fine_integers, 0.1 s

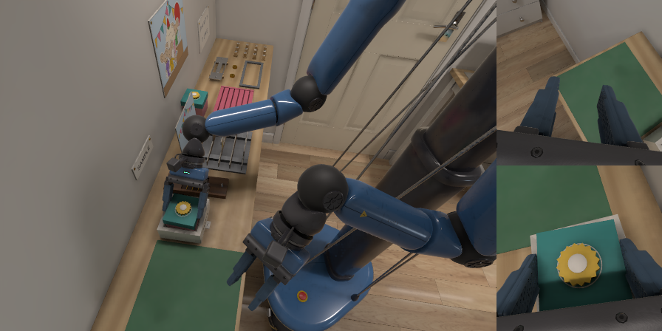R 546 39 75, 17 69 -71, 97 -24 0, 86. L 395 286 232, 50 44 -74, 66 -75 0, 44. Base. Camera 434 403 724, -9 -62 -78, -100 6 7
54552,3907,7472,-19975,-15605,-8279,8633,39533,28642,23214,-25404,-9602,-9713,4372,0,0,0

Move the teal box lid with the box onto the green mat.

54538,3917,7842,-20301,-15296,-8412,8387,39518,28625,23237,-25403,-9602,-9713,4372,-11,-11,1
